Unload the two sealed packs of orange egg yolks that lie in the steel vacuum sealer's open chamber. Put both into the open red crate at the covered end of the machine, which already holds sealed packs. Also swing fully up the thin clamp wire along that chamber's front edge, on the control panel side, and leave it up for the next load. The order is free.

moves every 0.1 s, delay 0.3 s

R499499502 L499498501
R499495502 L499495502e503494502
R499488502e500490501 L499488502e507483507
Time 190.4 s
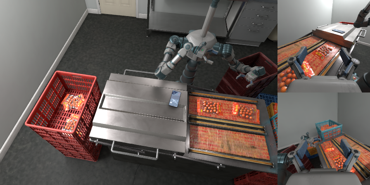C556 R643737489587507451450513414096e548796504 L714792476414507449449504586096e750840565

R499480503e500483503 L500481502e509473509
R499478503e499480504 L500478502e508470508
R499482501e499484503 L499481502e506475506
R499490500e500492502 L498489501e505484505
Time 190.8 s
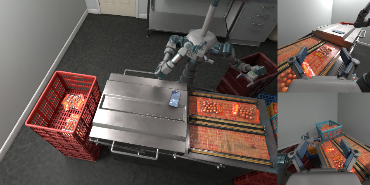C556 R643732489587507451450513414096e548791504 L714788476414507449449504586096e752833567

L499496500e503493503
hold
hold
R499498502
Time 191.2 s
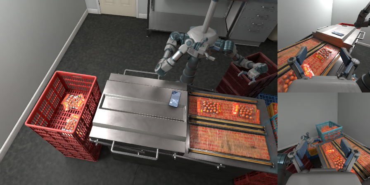C556 R643728489587507451450513414096e547786506 L714783476414507449449504586096e754825570

hold
R500503501500500502500 L495500495498500498500
R503510501500500506500 L488504484495500494500
R506518502500499511500 L481507471492501490500
R508525502501499515500 L476510461490501487500
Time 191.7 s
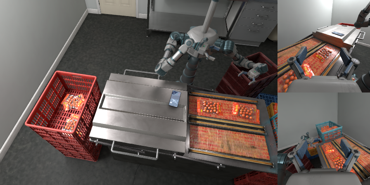C556 R643729489587508451450513414096e547786506 L714783475414507449449505586096e755825569

R509529501501499517500 L474512456488501486500
R508530501501498517500 L473513456487501485500
R506530502501498517500 L475512459487501485500
R504531502501499518500 L477510465488501485500
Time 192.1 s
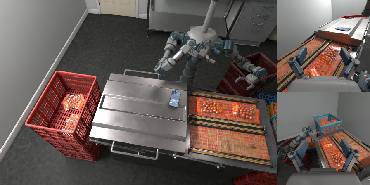C556 R647739489584526452450504414096e547782505 L704788459415514449454526585096e759822555

R501530501501499518500 L481508473490501484500
R499530500501499518500 L485507480492501483500
R497530500501499517500 L489505487496500483500
R495530500501500517500 L493504493502500482500
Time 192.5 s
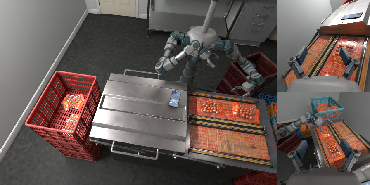C556 R649753489576547455452492412096e547778504 L694793444418524448464550579096e763816540

R492529499501500518500 L495503497505500481500
R490527499501500518500 L497502500505500481500e517451481
R488527499502500518500 L498501502505500481500
R486526499502500517500 L498501504505501481500
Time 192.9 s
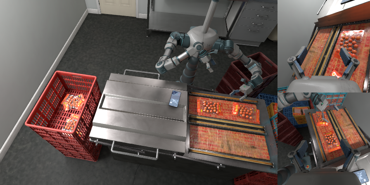C556 R647767488561566456456482412096e548774503 L691796439426544449479557579096e769802531

R483525498502500517500 L499500506505501481500
R481524497502500518500 L501500508506500481500
R480523498502500518500 L502500508506500481500
R479522498502500517500e498485501 L501500508505501481500
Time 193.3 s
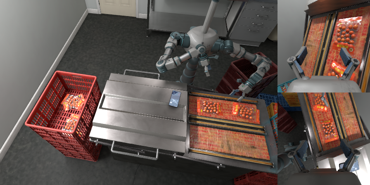C556 R642779487542581459462474411096e548771503 L690797440442566453496555583096e773781523

R476520498503501517500e494479502 L500499509505501481500
R474518498503501517500e492472504 L500499509505501481500
R473517498503501517500 L500499509505501481500
R473515498503501517500e496471505 L500498509505501482500
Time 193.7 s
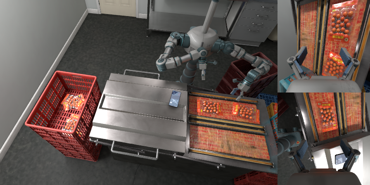C556 R633789485520590462470469410096e546765503 L692798443463583459509548587096e767785512

R477513500503501514500e499474504 L500500508505501485500
R483507500502501510500e501482502 L500498505504500488500e487497482
R491504501501501506500e502493500 L500498504502500492500
R496501501e501496500
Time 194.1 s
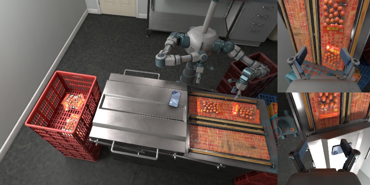C556 R622797484497594466476466409096e544754505 L692798446485592465521538590096e759787501

Re501498500
hold
hold
hold
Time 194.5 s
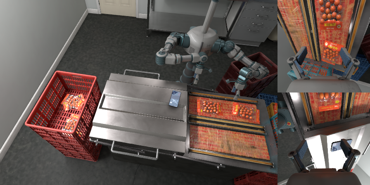C556 R620798484492594467477466409096e544751506 L692798446492594467523534591096e757785499

hold
R499497502 L498497502
L498496503
R499498502
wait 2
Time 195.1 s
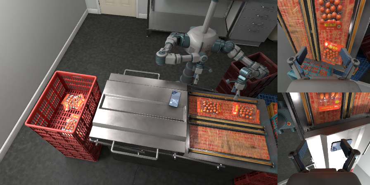C556 R620798484492594467477466409096e544751506 L692798447492594467523534591096e757785498

hold
B500507502
B499521505
B497537509
B496549512
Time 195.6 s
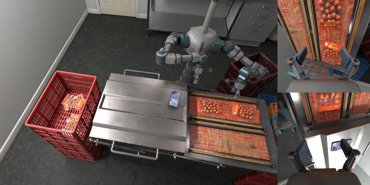C556 R620798484492594467477466409096e544751506 L692798447492594467523534591096e757785498

B496557513
B497558514
B497553513
B497543511
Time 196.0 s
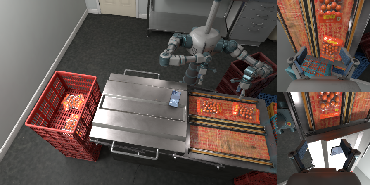C556 R632798482494594467479466408096e561751501 L706797446494594466521534591096e773785500

B497530508
B499514505
hold
hold
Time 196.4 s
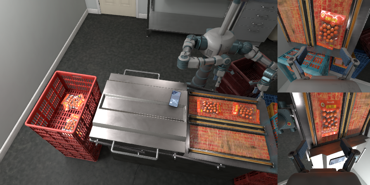C556 R665798477493594467483466407096e586751494 L739799444493594466517534592096e799785500

hold
L501499501
hold
hold
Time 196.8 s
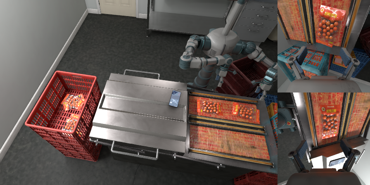C556 R665798477494594466484466407096e586751494 L740798445494594466517535592096e800786499

hold
hold
hold
R496508502504500499460 L497503502500501500500e503497503 B500500500
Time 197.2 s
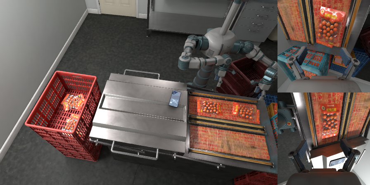C556 R666798477494594467484466407096e590751493 L741798445494594466517534592096e803785501

R497519503508500498500 L497511502500502500500e507494508
R498529503512500498500 L499518501499503500500e508497511
R499536503515500498500 L500523500499504500500
R498540504517500497500 L500528501499505500500
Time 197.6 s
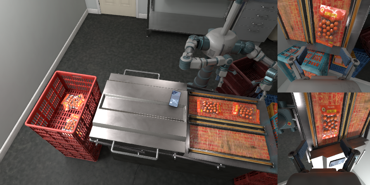C556 R666801477495595470484470406088e589754493 L742799445494594466517534592096e804784502

R498540504517500497500 L499531501500506500500
R498540504517500497500 L499531501500506500500
R498540503516500497500 L498530501499505501500
R498538503516500497500 L498527501499504501500
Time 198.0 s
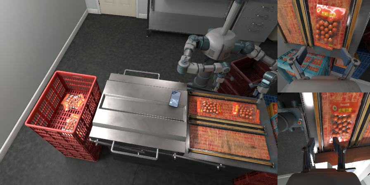C556 R666817478499600493483492402056e587767492 L741811444492594466524535591096e807786507

R498535504515500497500 L499522501499504500500
R499527503512500497500 L500516501499503500500
R499519502508500498500 L500510502500502500500
R499509502 L499504502
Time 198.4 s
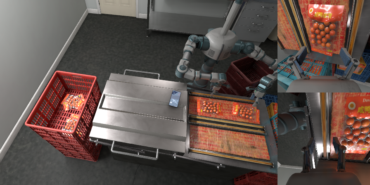C556 R666834479503598517483518403056e587780494 L741824444489594466530535589096e809788511

hold
hold
R499498501500500500500
hold
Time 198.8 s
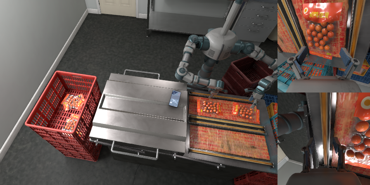C556 R666842479505596527484528405056e588784494 L741828444488593467533536588096e809789512

hold
R499500501
R499503501
R500504501
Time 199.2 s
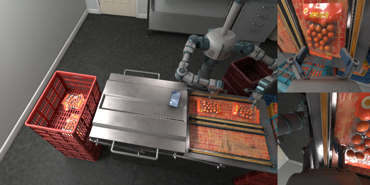C556 R665842479505596527484528405056e588784494 L741828444488593467533536588096e809789512

R500504501
R500504501
R500504501
R500503501
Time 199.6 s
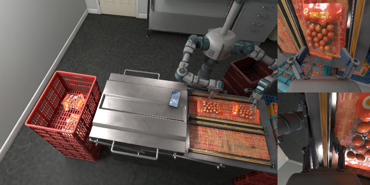C556 R666843479505596527484528405056e588785494 L741828444488593466533536588096e809789512

R500503501
R499498501
R499498502
hold
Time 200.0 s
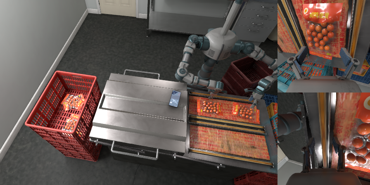C556 R666845479505596527484527405056e588786494 L741828444488593466533536588096e809789512

hold
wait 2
R501499508500499501500
R502498513
R502497511499500501500
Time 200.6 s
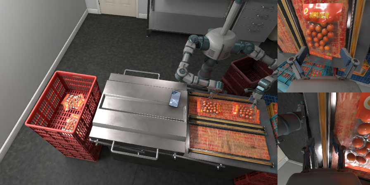C556 R666845479505596527484528405056e588786494 L741828444488593467532536588096e809789512

R501495507498500500500
R500494507498500500500
R500493508497500500500
R501494509497500500500
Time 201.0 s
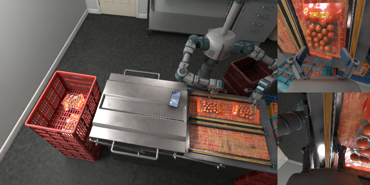C556 R666844482503597526484526405057e589785494 L741828444488593467532536588096e809789512

R501494510496499501500
R501495512496499501500
R501496513496500501500
R501496513495500500500
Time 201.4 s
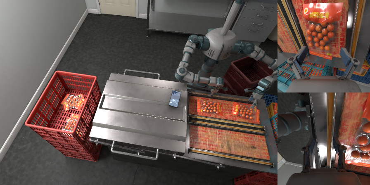C556 R667842484503598521483521404057e588784494 L741828444488593467532536588096e809789512

R501497513495500500500
R501498512495500501500
R500499512495500501500
R500500510496500501500
